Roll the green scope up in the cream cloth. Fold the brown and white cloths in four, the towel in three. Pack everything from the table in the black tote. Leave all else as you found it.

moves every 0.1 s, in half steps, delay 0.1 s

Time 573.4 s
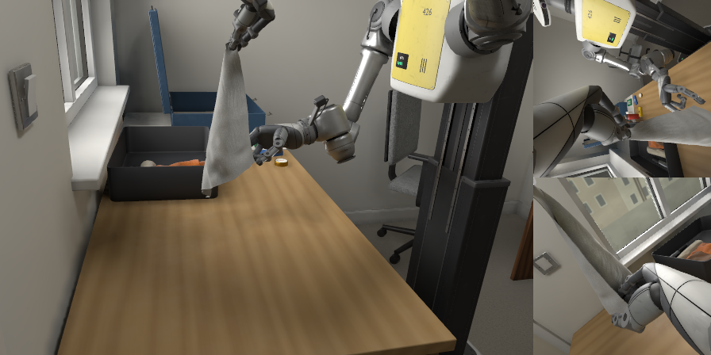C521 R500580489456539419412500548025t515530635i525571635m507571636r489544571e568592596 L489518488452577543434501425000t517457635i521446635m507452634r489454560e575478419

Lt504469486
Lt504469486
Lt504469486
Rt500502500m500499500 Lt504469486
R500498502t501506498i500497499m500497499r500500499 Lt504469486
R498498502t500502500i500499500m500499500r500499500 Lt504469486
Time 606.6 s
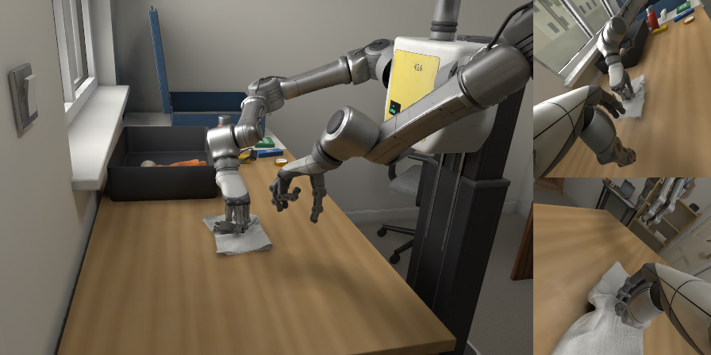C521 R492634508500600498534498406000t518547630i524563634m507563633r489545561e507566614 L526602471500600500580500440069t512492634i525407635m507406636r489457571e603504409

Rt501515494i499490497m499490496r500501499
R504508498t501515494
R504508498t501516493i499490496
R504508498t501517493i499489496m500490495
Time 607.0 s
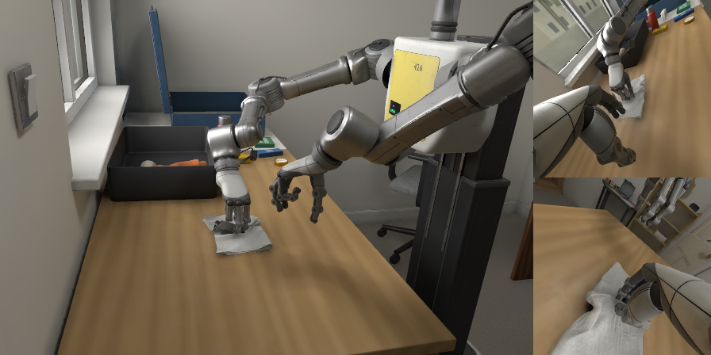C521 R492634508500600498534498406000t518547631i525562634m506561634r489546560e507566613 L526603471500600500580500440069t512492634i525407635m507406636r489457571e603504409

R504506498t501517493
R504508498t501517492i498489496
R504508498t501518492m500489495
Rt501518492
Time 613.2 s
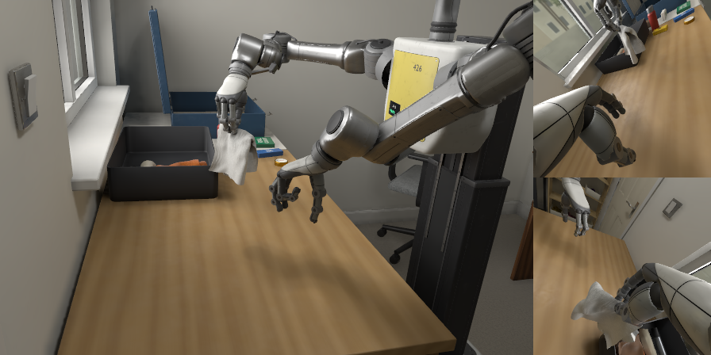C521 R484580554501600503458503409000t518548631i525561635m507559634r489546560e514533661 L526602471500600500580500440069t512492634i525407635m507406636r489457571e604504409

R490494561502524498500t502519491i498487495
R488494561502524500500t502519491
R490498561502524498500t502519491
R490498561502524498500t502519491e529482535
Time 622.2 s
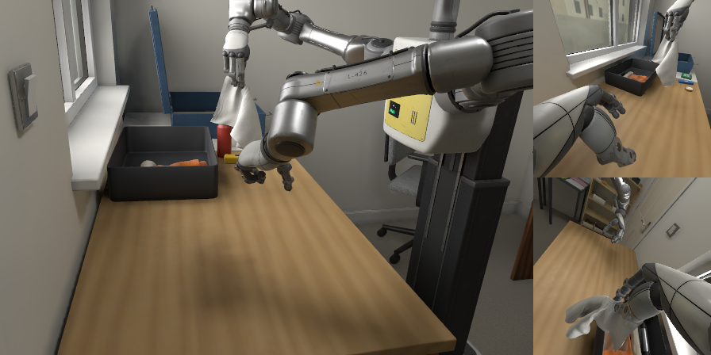C521 R485552580501600506486506401000t518549632i527559635m506557634r489546560e530515679 L510586473530580552587500451069t512492634i525407635m507406636r489457571e593510411

R513494455498468500500t502521490 L484486502515498491500e482532500
R512494457500468500500t502521490 L483484504515500491500e480532502
R514496457500470500500t502521490 L483484506515500493500e476532504
R514496457500470500500t502521490 L481484506515498493500e480530504
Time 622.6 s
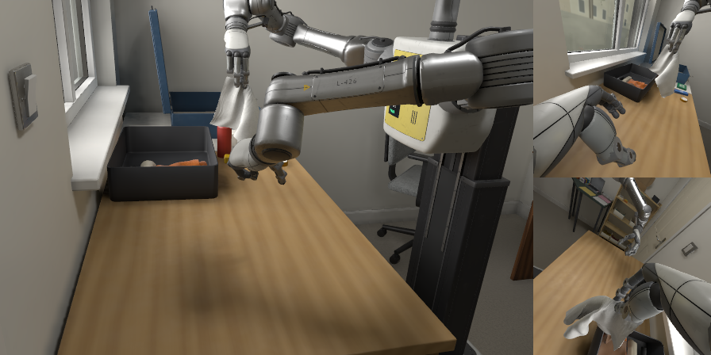C521 R487551571500600505508505400000t518549632i527559635m506557634r489546560e522517671 L506582474534572560587500451069t512492634i525407635m507406636r489457571e590516410

R514496457500468502500t502521490 L481484508515498491500e475532506
R512494457500468502500t502521490 L479484508515498491500e473532507
R512496457500470500500t502521490 L479484508515500493500e475534508
R514496457500470500500t502521490 L479484508515500491500
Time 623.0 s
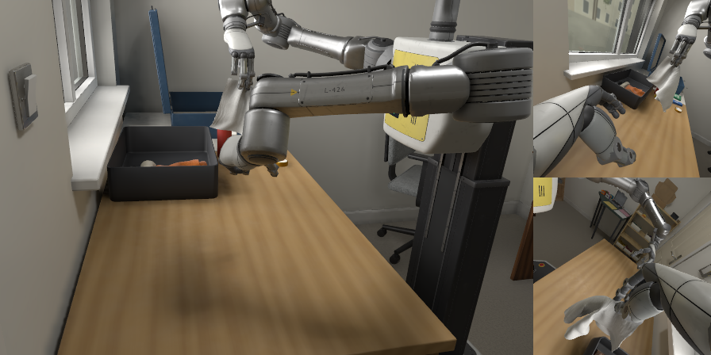C521 R490550562498600505530505405000t518549632i527559635m506557634r489546560e515519661 L502579476537563568588500452069t512492634i525407635m507406636r489457571e587522411

R515496455500468500500t502521490 L479484508515498491500
R514496457500468502500t502521490 L479484510515498491500e477538510
R514496457500470502500t502521490 L479484512515498493500e479542510
R514496457502470500500t502521490 L479486512515500493500e475544514
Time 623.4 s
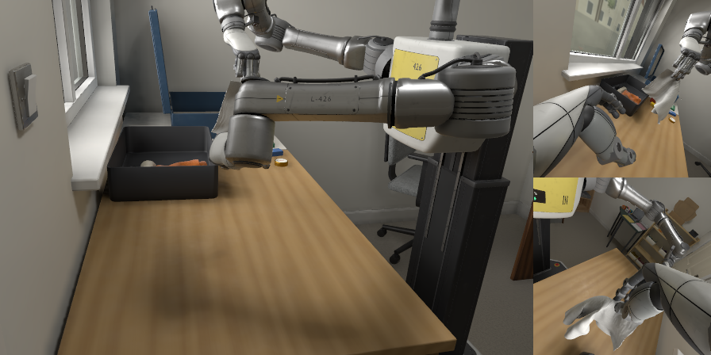C521 R492550553496600504550506414000t518549632i527559635m506557634r489546560e509520650 L497576477540553574588500453069t512492634i525407635m507406636r489457571e582527413

R517498455502468500500t502521490 L479486512515500491500e472546515
R515498455502468502500t502521490 L477484512515498491500e477546514
R514498457500470502500t502521490e483500434 L477486512515498491500e476546518
R516496457500470500500t502521490 L477484514515498493500e472544519
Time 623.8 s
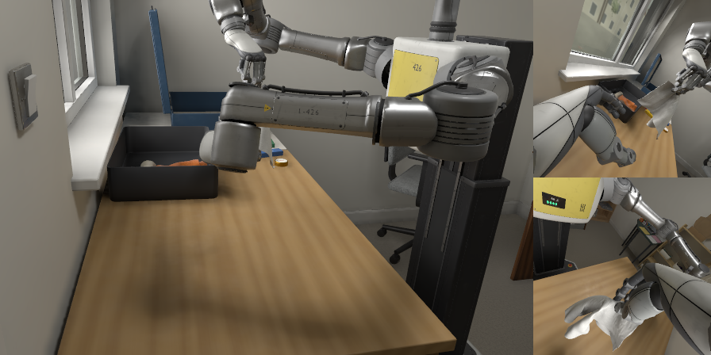C521 R495550543495600505568507427000t518549632i527559635m506557634r489546560e505521637 L492573480542543580588500453069t512492634i525407635m507406636r489457571e578536415

R516496457502470500500t502521490 L477482514515498493500e472544521
R516500461502470502500t502521490 L480484514515500493500e474540521
R511498467502474502500t502521490 L483488512513500493500e474532521
R511498475500480502500t502521490 L485490511511498495500e478526518
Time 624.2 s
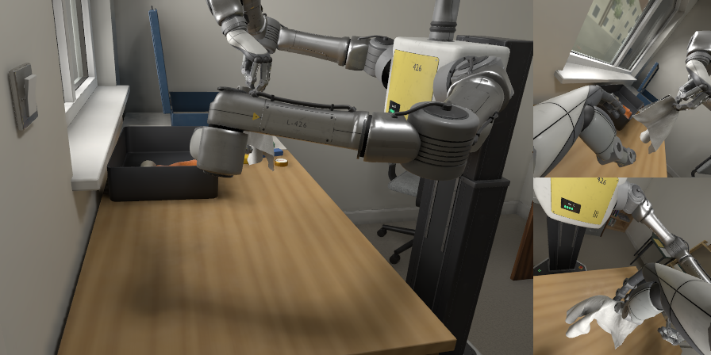C521 R497550534493600504582508444000t518549632i527559635m506557634r489546560e502520625 L487569482544532584588500453069t512492634i525407635m507406636r489457571e574544418

R510496481500486500500t502521490 L489492509506498497500e484520515
R507498491500492500500t502521490 L495494508e489516511
Rt502521490
Rt502521490 L502498504500500500500
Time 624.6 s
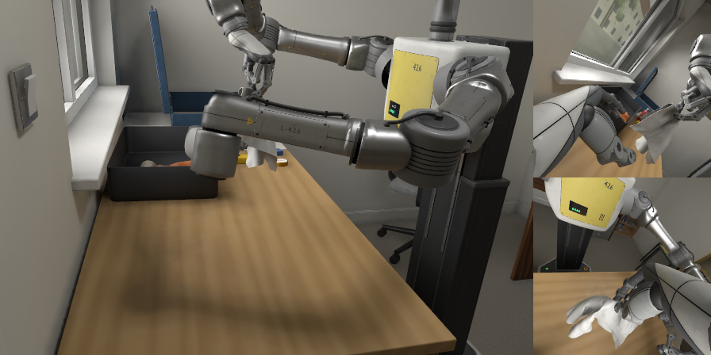C521 R498550530493600504587508451000t518549632i527559635m506557634r489546560e502520618 L485568483544528585589500454069t512492634i525407635m507406636r489457571e572548420

Rt502521490
Rt502521490
Rt502521490
Rt502521490
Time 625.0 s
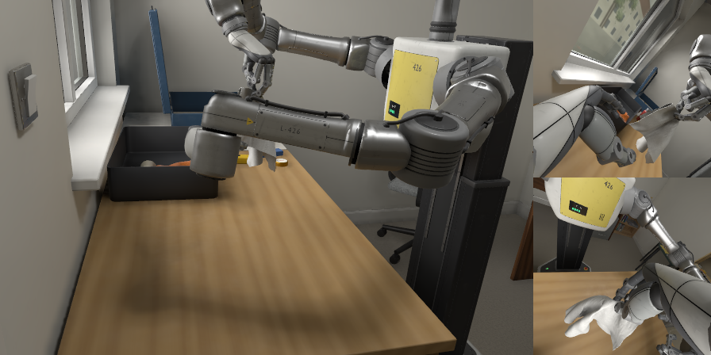C521 R498550530493600504587508451000t518549632i527559635m506557634r489546560e502520618 L485568483544528585589500454069t512492634i525407635m507406636r489457571e572548420

R501500506t502521490
Rt502521490
Rt502521490
Rt502521490
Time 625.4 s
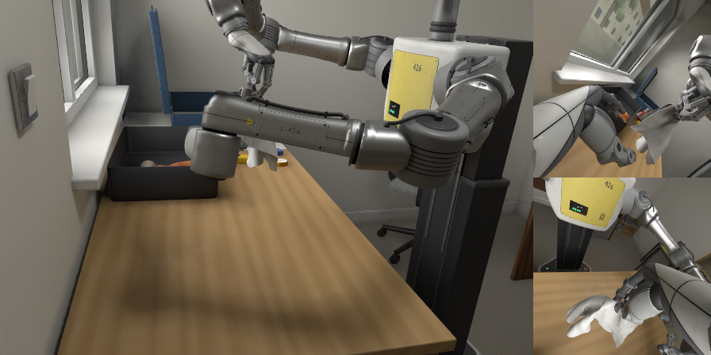C521 R498550531493600504587508451000t518549632i527559635m506557634r489546560e502520618 L485568483544528585589500454069t512492634i525407635m507406636r489457571e572548420

Rt502521490
Rt502521490
Rt502521490
Rt502521490
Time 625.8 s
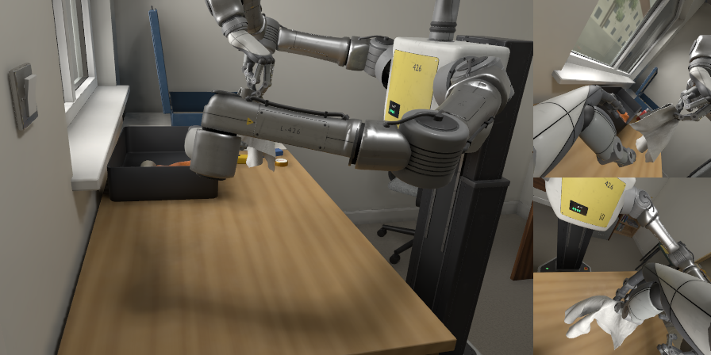C521 R498550531493600504587508451000t518549632i527559635m506557634r489546560e502520618 L485568483544528585589500454069t512492634i525407635m507406636r489457571e572548420

Rt502521490
Rt502521490
Rt502521490
Rt502521490
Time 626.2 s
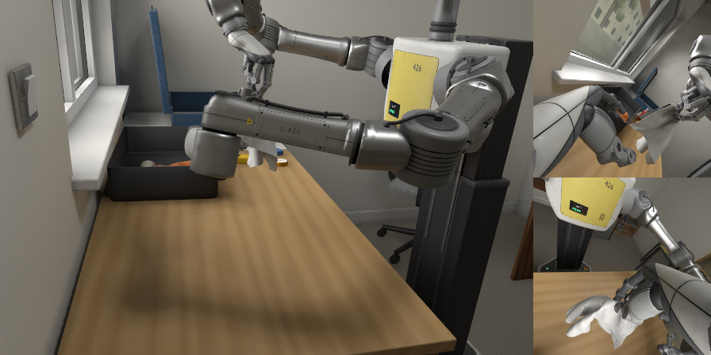C521 R498550531493600504587508451000t518549632i527559635m506557634r489546560e502520618 L485568483544528585589500454069t512492634i525407635m507406636r489457571e572548420

Rt502521490
Rt502521490
Rt502521490
Rt502521490
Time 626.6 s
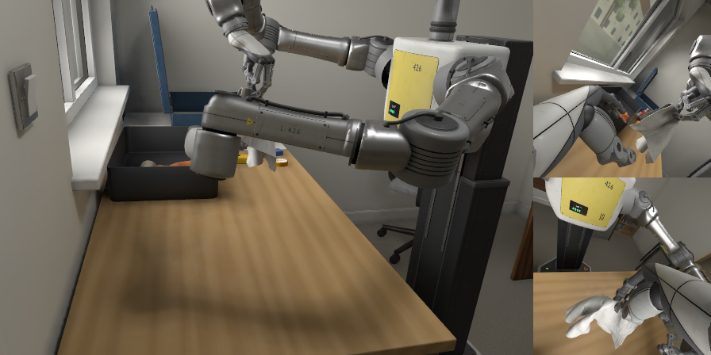C521 R498550531493600504587508451000t518549632i527559635m506557634r489546560e502520618 L485568483544528585589500454069t512492634i525407635m507406636r489457571e572548420

Rt502521490
Rt502521490
Rt502521490
Rt502521490
Rt502521490
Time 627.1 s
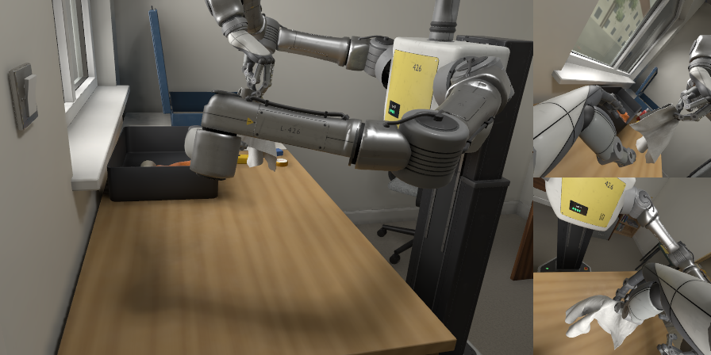C521 R498550531493600504587508451000t518549632i527559635m506557634r489546560e502520618 L485568483544528585589500454069t512492634i525407635m507406636r489457571e572548420

Rt502521490
Rt502521490 L502496504t500499500m500501500
Rt502521490 L501494510502500500500
Rt502521490 L498490520i500501500e489514511
Rt502521490 L495486530502502498500e484522517
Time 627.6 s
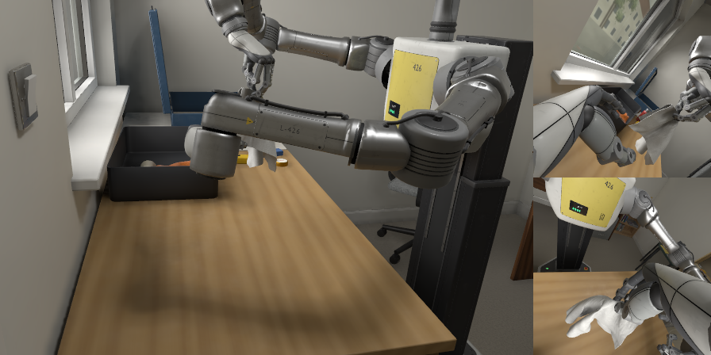C521 R498550531493600504587508451000t518549632i527559635m506557634r489546560e502520618 L485568484544527586589500454068t512491634i525407635m507407636r489457571e571548420

Rt502521490 L492484535504502498500t500499500m500501500e480526520
Rt502521490 L490484537504500496500t500495500i500502500m500502499e480530522
Rt502521490 L490484539504500496500t500499500m500502500e479530524
Rt502521490 L492484539504500498500i500501500m500501500e479530524
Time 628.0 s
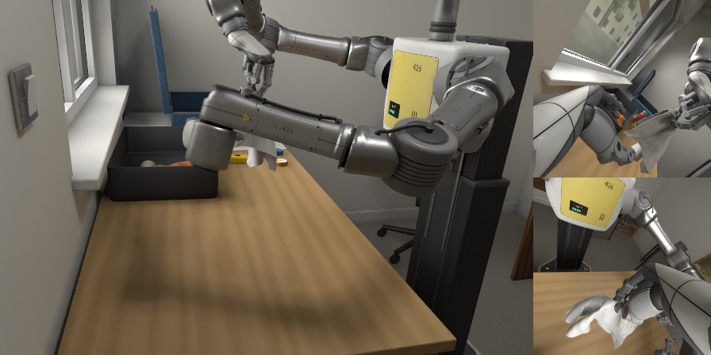C521 R498550531493600504587508451000t518549632i527559635m506557634r489546560e502520618 L482565491545524586588500453063t512488634i525409635m507409635r489457571e569553423

Rt502521490 L494486542504502498500t500501500i500501500m500501500e479530526
Rt502521490 L494488544504502498500
Rt502521490 L494488544504500498500t500499500i500501500m500501500
Rt502521490 L496488544t500496500i500502500m500502500
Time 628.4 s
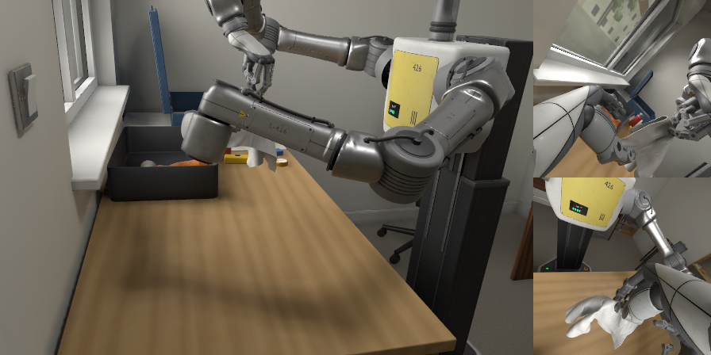C521 R498550531493600504587508451000t518549632i527559635m506557634r489546560e502520618 L480562500547520586588500452063t512489634i525410635m507410635r489457571e565558428

Rt502521490 L496490544502500498500t500499500m500501500
Rt502521490 L498492544t500497500i500502500m500501500
Rt502521490 L498496544t500499500i500502500m500502500
Rt502521490 L502498542t500497500
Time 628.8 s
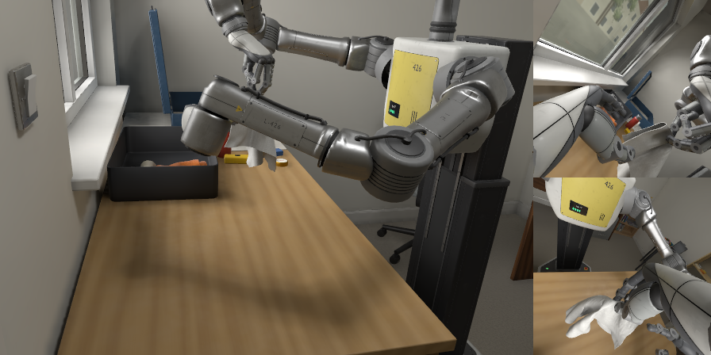C521 R498550531493600504587508451000t518549632i527559635m506557634r489546560e502520618 L479561507547519586588500452059t513486634i525412635m507411635r489457571e563559430

Rt502521490 L508500543t500491499i500504500m500504499r500499498
Rt502521490 L516502542t500499500i500501500m500501500r500499500
Rt502521490 L522506540t500495500i500504500m500504500r500500499e500504502
Rt502521490 L524506537t500502500i500501500m500501500r500500501e504504498
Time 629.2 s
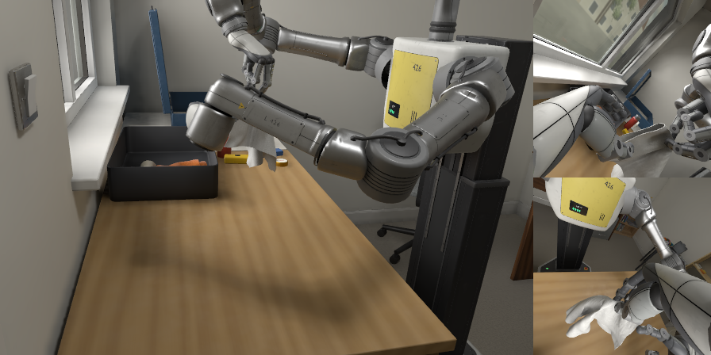C521 R498550531493600504587508451000t518549632i527559635m506557634r489546560e502520618 L481561516547519586588500452051t513482634i525415635m507414635r489456570e562560431

Rt502521490 L525506535t500501500m500501500e504506498
Rt502521490 L523506528e504506498
Rt502521490 L522506524m500501500
Rt502521490 L518506518
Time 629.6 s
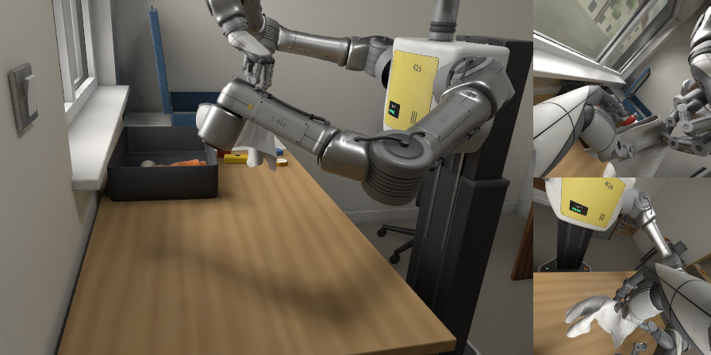C521 R498550531493600504587508451000t518549632i527559635m506557634r489546560e502520618 L485563522547519586588500452050t513482634i525416635m507416635r489456571e563560430

Rt502521490 L513504513
Rt502521490 L507500509
Rt502521490
Rt502521490 Li500501500
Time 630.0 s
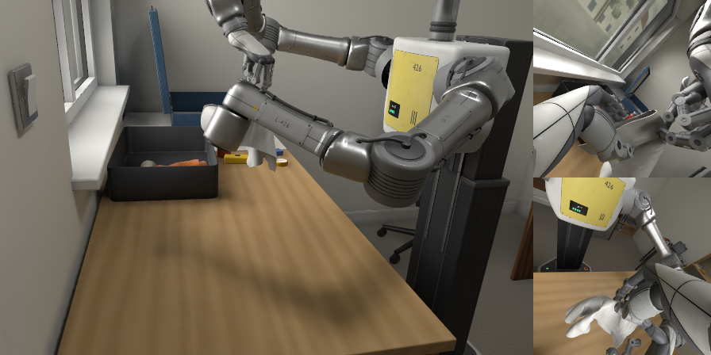C521 R498550531493600504587508451000t518549632i527559635m506557634r489546560e502520618 L487564525547519586588500452050t513482634i525416635m507416635r489456571e564561429

Rt502521490
Rt502521490 Lt500499500m500501500
Rt502521490 Lt501496500i500504500m500504500
Rt502521490 Lt500493500i500503500m500502500
Rt502521490 Lt500499500i500501500
Rt502521490 Lt500501500
Rt502521490 Lt500491498i500505499m500505499r500500499
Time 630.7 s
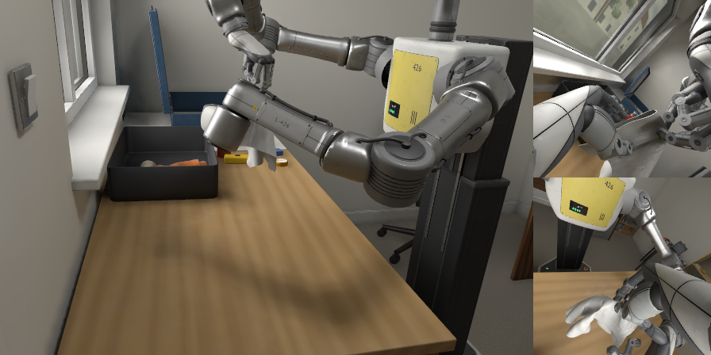C521 R498550531493600504587508451000t518549632i527559635m506557634r489546560e502520618 L487564525547519586588500452043t514479634i525419635m507419635r489456571e564561429

Rt502521490 Lt500499500i500501500m500501500r500500501
Rt502521490 Lt500498501i500503501m500503501r500500501
Rt502521490 Lt500499501i500503501m500503501
Rt502521490 Lt500499500i500501500m500500501
